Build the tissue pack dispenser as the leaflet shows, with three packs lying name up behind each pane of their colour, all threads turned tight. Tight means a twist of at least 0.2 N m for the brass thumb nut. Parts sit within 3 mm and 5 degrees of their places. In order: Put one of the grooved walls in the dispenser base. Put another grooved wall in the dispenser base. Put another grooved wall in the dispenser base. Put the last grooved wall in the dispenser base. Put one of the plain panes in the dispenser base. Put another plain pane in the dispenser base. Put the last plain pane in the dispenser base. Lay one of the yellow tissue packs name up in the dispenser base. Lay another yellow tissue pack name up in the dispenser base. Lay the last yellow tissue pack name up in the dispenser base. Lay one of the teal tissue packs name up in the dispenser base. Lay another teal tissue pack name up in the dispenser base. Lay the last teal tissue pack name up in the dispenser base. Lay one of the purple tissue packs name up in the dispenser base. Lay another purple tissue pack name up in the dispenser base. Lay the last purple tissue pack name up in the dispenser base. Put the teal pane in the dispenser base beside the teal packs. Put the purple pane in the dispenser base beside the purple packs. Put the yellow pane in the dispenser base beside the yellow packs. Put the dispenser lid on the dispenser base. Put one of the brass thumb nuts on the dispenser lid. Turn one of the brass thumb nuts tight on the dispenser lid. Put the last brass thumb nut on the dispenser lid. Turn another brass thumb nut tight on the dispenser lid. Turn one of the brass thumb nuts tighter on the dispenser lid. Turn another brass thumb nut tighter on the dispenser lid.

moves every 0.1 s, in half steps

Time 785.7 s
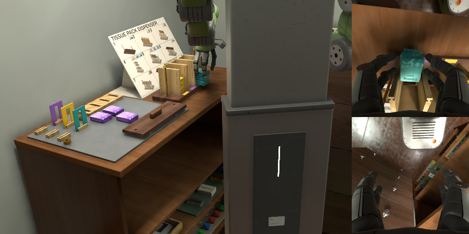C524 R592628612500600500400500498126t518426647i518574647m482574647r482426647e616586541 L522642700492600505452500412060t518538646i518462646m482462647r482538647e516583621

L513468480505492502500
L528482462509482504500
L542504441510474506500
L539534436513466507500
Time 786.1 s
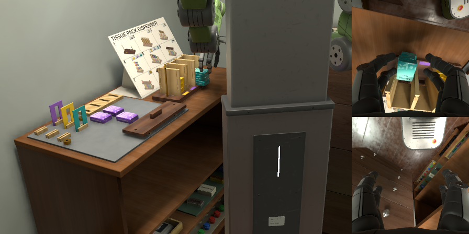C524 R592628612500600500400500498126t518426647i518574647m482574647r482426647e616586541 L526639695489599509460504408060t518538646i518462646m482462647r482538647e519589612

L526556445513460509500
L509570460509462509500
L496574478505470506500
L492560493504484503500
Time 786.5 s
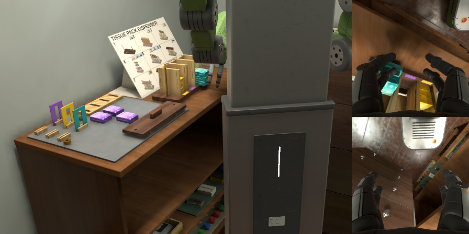C524 R593628612500600500400500498126t518426647i518574647m482574647r482426647e616586541 L531650685480597512485509402060t518538646i518462646m482462647r482538647e521594603

L495540498502494499500
L497518499
hold
hold
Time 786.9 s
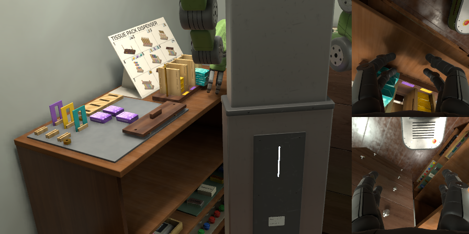C524 R592628612500600500400500498126t518426647i518574647m482574647r482426647e616586541 L530658685479597512490510401060t518538646i518462646m482462647r482538647e520595603

hold
hold
hold
L490500503
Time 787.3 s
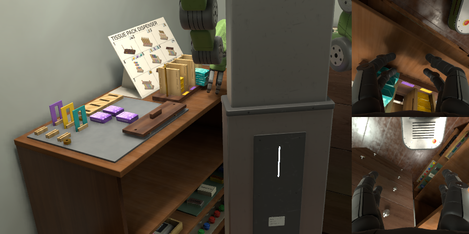C524 R592629612500600500400500498126t518426647i518574647m482574647r482426647e616586541 L530658685479597512490510401060t518538646i518462646m482462647r482538647e520595603

L479498511
L464498518
L456498524
L454500525
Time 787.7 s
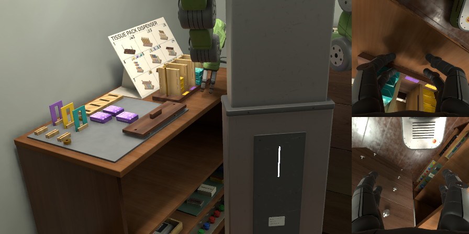C524 R593628612500600500400500498126t518426647i518574647m482574647r482426647e616586541 L523658688479597512490510401060t518538646i518462646m482462647r482538647e518594606

L460500522
L470498515
L479498511
hold
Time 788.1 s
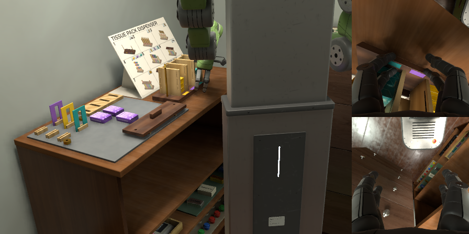C524 R592628612500600500400500498126t518426647i518574647m482574647r482426647e616586541 L517658692479597512490510401060t518538646i518462646m482462647r482538647e516592609

Lm500500499
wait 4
Lm500500501
hold
hold
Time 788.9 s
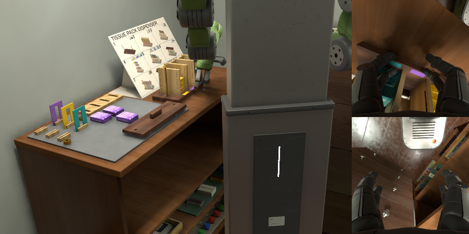C524 R592628612500600500400500498126t518426647i518574647m482574647r482426647e616586541 L516658692479597512490510401060t518538646i518462646m482462647r482538647e516592609

hold
hold
hold
hold
Lm500499500
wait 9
Lm500500499
hold
hold
hold
Lm500500501
hold
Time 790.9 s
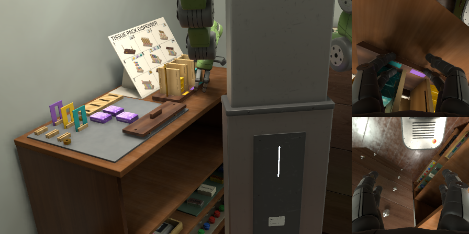C524 R592628612500600500400500498126t518426647i518574647m482574647r482426647e616586541 L516658692479597512490510401060t518538646i518462646m482462646r482538647e516592609

hold
hold
hold
hold
Lm500499500
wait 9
Lm500500499
hold
hold
hold
Lm500500501
hold
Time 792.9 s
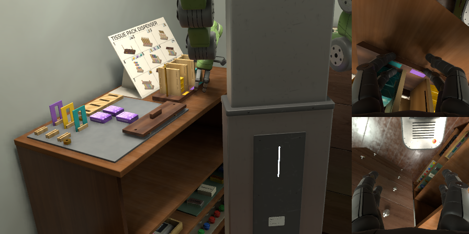C524 R592628612500600500400500498126t518426647i518574647m482574647r482426647e616586541 L516658692479597512490510401060t518538646i518462646m482462646r482538647e516592609

hold
hold
Lm500499500
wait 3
L501500497
L511500490
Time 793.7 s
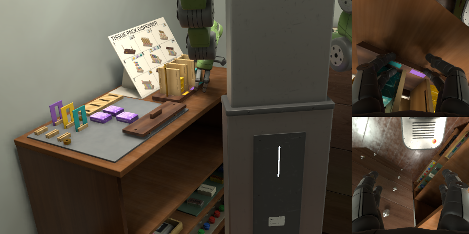C524 R592628612500600500400500498126t518426647i518574647m482574647r482426647e616586541 L516658692479597512490510401060t518538646i518462646m482462647r482538647e516592609

L522498482
L526488467500504500500
L521474452500506500500
L498456434499510498500m500501500
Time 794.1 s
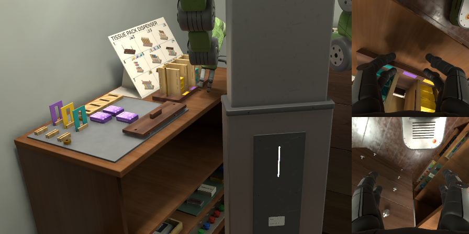C524 R593629612500600500400500498126t518426647i518574647m482574647r482426647e616586541 L521656686480597513488510401060t518538646i518462646m482461647r482538647e517595603

L477438422496514497500
L458430420496516496500
L446426428496514496500
L435426441494510496500
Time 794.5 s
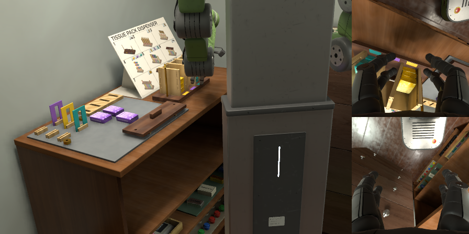C524 R592628612500600500400500498126t518426647i518574647m482574647r482426647e616586541 L514642671484598514477510403060t518538646i518462646m482462647r482538647e512600589

L425428452
L413434474494496496500
L404442492494490496500
L395454510494484496500
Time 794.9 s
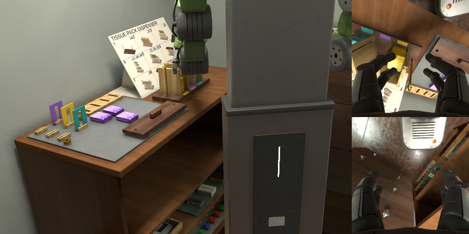C524 R592628612500600500400500498126t518426647i518574647m482574647r482426647e616586541 L494627664487599510480507402060t518538646i518462646m482462647r482538647e508598588

L391466519494482496500
L390482517494484496500
L390498503496492497500
L404518474496504497500
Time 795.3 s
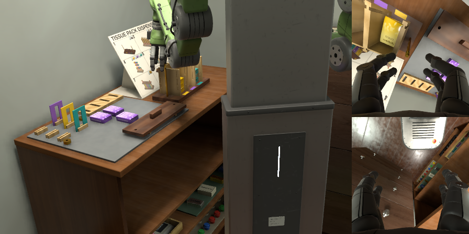C524 R592629612500600500400500498126t518426647i518574647m482574647r482426647e616586541 L474624667490599505489504401060t518538646i518462646m482462647r482538647e500594596

L418530443496516497500
L438538419497526499500
L450542409497532499500
L459548404497534499500
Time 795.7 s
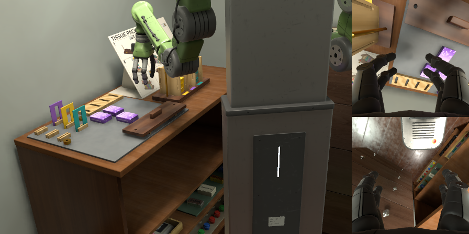C524 R592628612500600500400500498126t518426647i518574647m482574647r482426647e616586541 L459633650493600505469502405060t518538646i518462646m482462647r482538647e497598586

L464550404497532499500
L467554407497528499500
L468556409497526499500
L468556413496522500500
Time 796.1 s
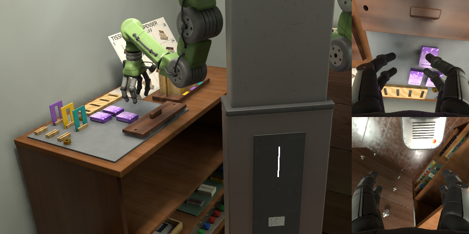C524 R592628612500600500400500498126t518426647i518574647m482574647r482426647e616586541 L452643633495600505452502412060t518538646i518462646m482462647r482538647e502601572

L470554421496516500500
L476544443498510501500
L484528463498506501500
L494514483
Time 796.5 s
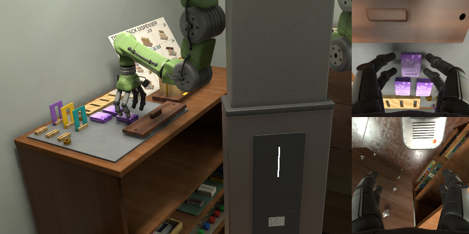C524 R592628612500600500400500498126t518426647i518574647m482574647r482426647e616586541 L447653619496600503444500417060t518538646i518462646m482462647r482538647e506603567

L499504494
hold
hold
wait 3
L503498501
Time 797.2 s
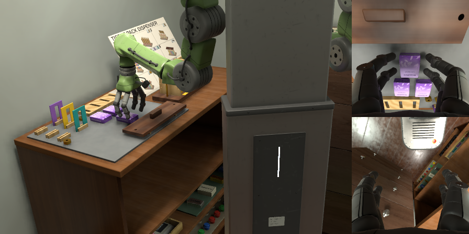C524 R592628612500600500400500498126t518426647i518574647m482574647r482426647e616586541 L447653619496600503444500417060t518538646i518462646m482462647r482538647e506603566

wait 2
L500500500
hold
L500506500
L500518500500498500500
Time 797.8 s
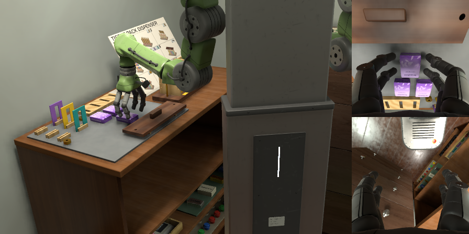C524 R592628612500600500400500498126t518426647i518574647m482574647r482426647e616586541 L447654620496600503444500417060t518538646i518462646m482462647r482538647e506603566

L500526500
L500530500
L500524500
hold
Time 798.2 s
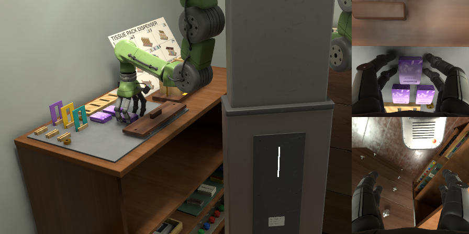C524 R592628612500600500400500498126t518426647i518574647m482574647r482426647e616586541 L447659620496600503445500416060t518538646i518462646m482462647r482538647e506603566

hold
hold
Lt500497500i500503500m500503500r500497500
Lt500492500i500508500m500509500r500491500
Lt500498500i500503500m500503500r500497500
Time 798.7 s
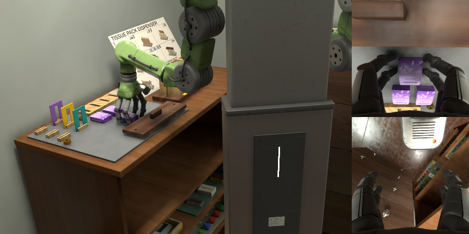C524 R592628612500600500400500498126t518426647i518574647m482574647r482426647e616586541 L447660620496600503445500416057t518537646i518463647m482463647r482537647e506603566

Lt500496499i500506499m500506499r500494499
Lt500496500i500503500m500504500r500496500
Li500505500m500505500r500495500
Lt500496500r500496500
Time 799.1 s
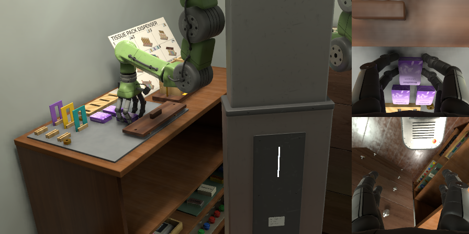C524 R592628612500600500400500498126t518426647i518574647m482574647r482426647e616586541 L447660620496600503445500416044t518530646i518470646m482470647r482531647e506603566

Li500504500m500505499r500495499
L502496499t500497499i500505499m500506498r500493498
L500484500t500497500i500505499m500506499r500494499
L502470504m500505499r500495499
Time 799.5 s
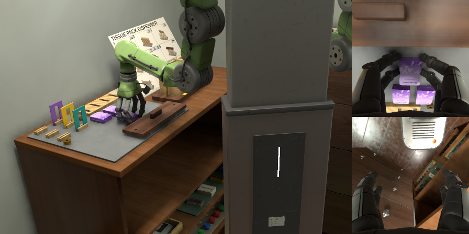C524 R592628612500600500400500498126t518426647i518574647m482574647r482426647e616586541 L447658620496600503445500416037t518527646i518474646m482473646r482527646e506603566

L506450521500496500500t500498500i500503500m500505500r500495500
L513434545t500498500
L521428565501496502500
L529430577r500497499
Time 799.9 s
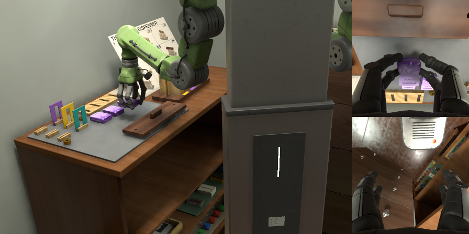C524 R592628612500600500400500498126t518426647i518574647m482574647r482426647e616586541 L449646628495600503447500415032t518525646i518477646m482475647r482525647e503602571

L536430578500502500500
L540428576502508499500
L545426569503512501500m500502500r500498500
L553426565503514501500i500499500
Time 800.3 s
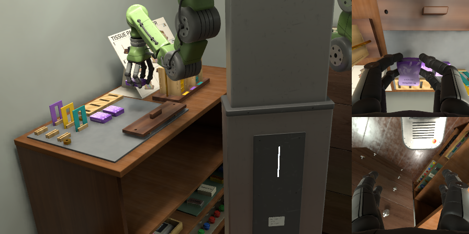C524 R592628612500600500400500498126t518426647i518574647m482574647r482426647e616586541 L458631644494600504443500418032t518525646i518477646m482475647r482525646e498597581

L562430561502514499500
L568436560500514500500
L575444561500510500500
L581456560502506499500
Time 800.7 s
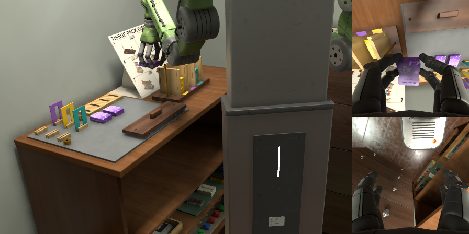C524 R592628612500600500400500498126t518426647i518574647m482574647r482426647e616586541 L471618658494600504436499423033t518525646i518476646m482474647r482526647e499588589

L588468559503500501500
L590480560503496501500
L592492559502492499500
L594502558502488499500
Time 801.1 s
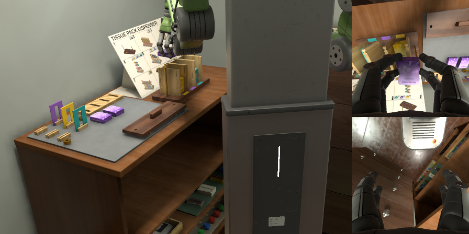C524 R592628612500600500400500498126t518426647i518574647m482574647r482426647e616586541 L490613671493600505438499422033t518525646i518476646m482474647r482526647e504583599

L595512556502486499500
L591520553502484499500
L579532546502486499500
L563540536502488499500
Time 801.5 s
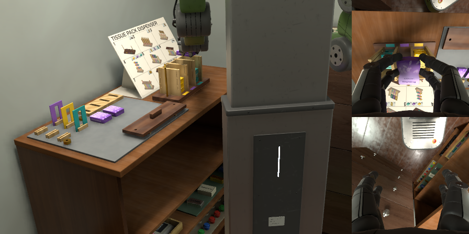C524 R592628612500600500400500498126t518426647i518574647m482574647r482426647e616586541 L509618683492600504446499416033t518525646i518476646m482474647r482526647e511585609

L536540518502492499500
L512534505
L499520498
Le496476484
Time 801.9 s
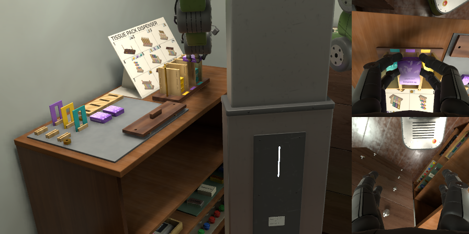C524 R593628612500600500400500498126t518426647i518574647m482574647r482426647e616586541 L514625685492600504449499414033t518525646i518476646m482474647r482526647e512588610

L498498496503500501500
hold
L499500498
hold
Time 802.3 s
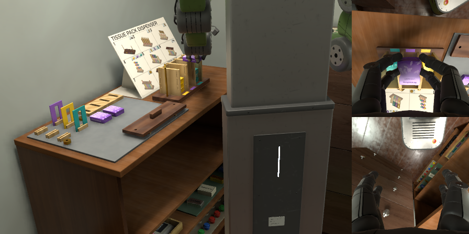C524 R592628612500600500400500498126t518426647i518574647m482574647r482426647e616586541 L514625685491600505449500414033t518525646i518476646m482474647r482526647e512588610

hold
hold
hold
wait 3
L498510496
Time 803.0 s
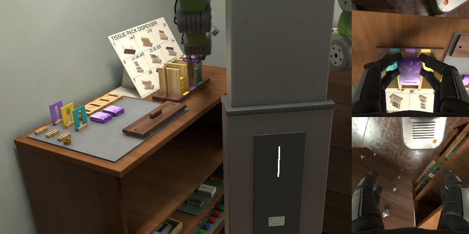C524 R592628612500600500400500498126t518426647i518574647m482574647r482426647e616586541 L513625685491600505450500414033t518525646i518476646m482474647r482526647e512588610

L497526495500502500500
L498548496
L499566498
L497580499
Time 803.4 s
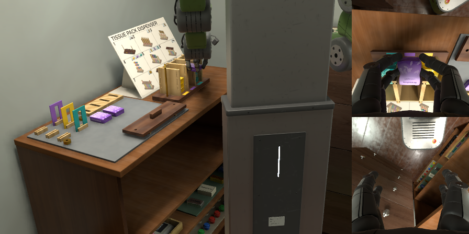C524 R592628612500600500400500498126t518426647i518574647m482574647r482426647e616586541 L513635685491600504449499414033t518525646i518476646m482474647r482525647e512591608

L497582499502500499500
L497578499
L499568498
L499550498
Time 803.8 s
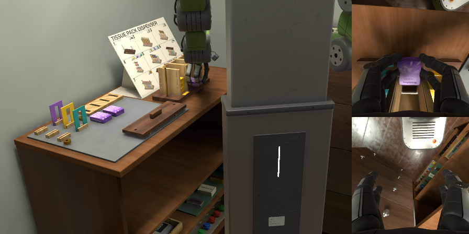C524 R592628612500600500400500498126t518426647i518574647m482574647r482426647e616586541 L513653685492600504449500414033t518525646i518476646m482474647r482525647e512594606

L499532498
L499514498
hold
hold
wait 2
